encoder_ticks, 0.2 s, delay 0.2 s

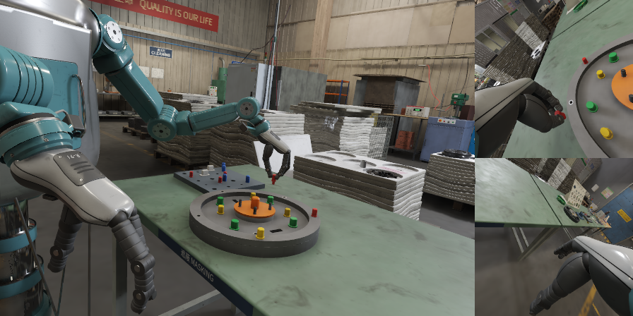R joints 19 11 -11 121 6 -96 15, 473 -206 137, 0 0 -100, 100 0 0, 96, tips 15 -12 123, 21 106 124, 4 106 125. L joints 21 35 8 90 30 -74 3, 516 470 101, -1 0 -100, -98 -19 1, 4, tips 15 -36 124, 24 -56 125, 7 -55 125. Torso joints 352. Base. Camera 693 -434 342, -31 93 -21, 94 34 9
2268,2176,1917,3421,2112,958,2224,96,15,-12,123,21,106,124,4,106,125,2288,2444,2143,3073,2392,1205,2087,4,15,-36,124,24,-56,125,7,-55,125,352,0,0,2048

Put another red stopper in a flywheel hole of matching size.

2268,2176,1918,3421,2113,958,2224,96,15,-12,123,21,106,124,4,106,125,2374,2409,2082,2980,2364,1240,2077,0,17,-48,120,22,-49,123,6,-47,122,352,0,0,2048
